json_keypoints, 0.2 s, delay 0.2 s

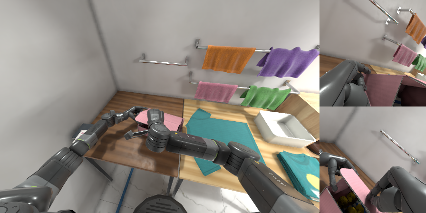R 448 105 969, 42 10 -90, 88 22 43, 0, tips 8 48 122, 18 47 124, 6 45 67, -10 42 59, -22 41 54. L 564 187 872, -4 -94 -33, -96 13 -25, 71, tips 13 12 122, 15 -104 124, 6 -44 74, -10 -40 66, -21 -39 59. Base. Head 8 42. Camera 84 14 1425, 72 10 -69, 14 -99 0
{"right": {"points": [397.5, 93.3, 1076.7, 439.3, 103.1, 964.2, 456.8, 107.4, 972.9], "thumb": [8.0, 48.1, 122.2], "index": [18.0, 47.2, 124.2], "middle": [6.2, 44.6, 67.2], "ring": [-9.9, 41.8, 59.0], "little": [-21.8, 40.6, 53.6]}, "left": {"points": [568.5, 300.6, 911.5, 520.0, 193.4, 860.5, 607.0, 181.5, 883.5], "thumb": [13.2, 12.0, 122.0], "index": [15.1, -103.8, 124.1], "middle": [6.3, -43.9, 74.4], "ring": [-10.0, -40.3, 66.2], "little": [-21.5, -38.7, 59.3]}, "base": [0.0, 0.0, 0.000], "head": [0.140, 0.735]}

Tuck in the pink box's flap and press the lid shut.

{"right": {"points": [390.1, 95.6, 1058.6, 436.2, 105.6, 947.8, 453.5, 109.4, 957.2], "thumb": [15.3, 47.5, 122.9], "index": [17.8, 45.7, 123.5], "middle": [6.1, 43.9, 67.2], "ring": [-9.9, 41.8, 59.5], "little": [-21.5, 40.6, 53.6]}, "left": {"points": [569.7, 300.0, 912.6, 527.1, 192.2, 863.5, 600.4, 181.9, 881.6], "thumb": [19.0, 8.4, 123.0], "index": [15.1, -90.8, 127.1], "middle": [6.2, -43.4, 73.7], "ring": [-10.0, -40.3, 65.7], "little": [-21.2, -38.6, 59.3]}, "base": [0.1, 0.0, 0.000]}
